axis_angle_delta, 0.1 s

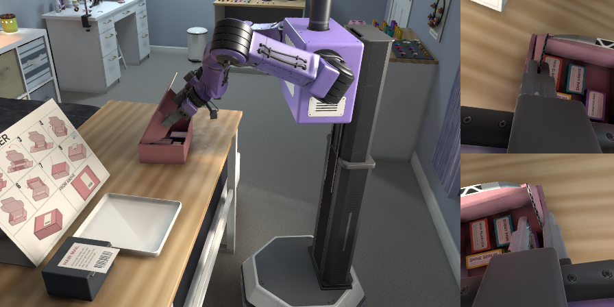R 503 -196 153, 73 -11 -67, -18 -98 -3, 18. L 527 10 153, 75 -6 -66, -6 -100 3, 2. Base. Camera 397 1258 750, -6 -86 -50, -100 6 1

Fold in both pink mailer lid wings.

right position: -0.5 0.1 0.4; rotation: 0.04 1.00 0.00 1.1; gripper: 1.8
left position: 0.0 0.0 -0.1; rotation: -0.10 0.99 0.06 0.5; gripper: 0.3
base: 0.0 0.0 0.0
